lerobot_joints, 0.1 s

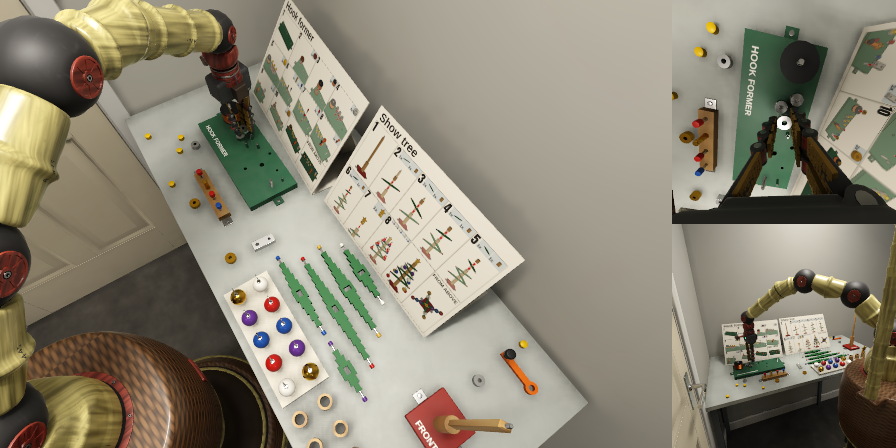R joints -33 45 20 60 0 55 119, 655 410 79, -1 0 -100, 100 6 -1, 21. Torso joints 244. Base. Camera 350 -272 877, 32 33 -89, 73 -69 1
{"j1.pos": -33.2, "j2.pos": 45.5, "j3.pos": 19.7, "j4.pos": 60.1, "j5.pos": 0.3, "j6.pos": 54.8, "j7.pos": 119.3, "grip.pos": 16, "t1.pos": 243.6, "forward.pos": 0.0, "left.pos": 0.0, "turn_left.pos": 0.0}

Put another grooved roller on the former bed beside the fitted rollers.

{"j1.pos": -32.2, "j2.pos": 46.6, "j3.pos": 19.5, "j4.pos": 59.0, "j5.pos": 0.0, "j6.pos": 54.5, "j7.pos": 123.8, "grip.pos": 0, "t1.pos": 243.7, "forward.pos": 0.0, "left.pos": -0.2, "turn_left.pos": 0.0}
